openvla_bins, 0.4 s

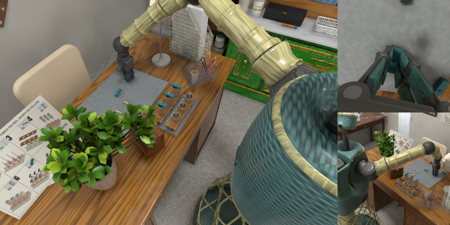R -241 -217 1298, 3 59 80, -81 -46 37, 15. Base. Camera 942, -3 -59 -80

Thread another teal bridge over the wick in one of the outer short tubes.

138 118 104 128 133 135 0 128 128 128
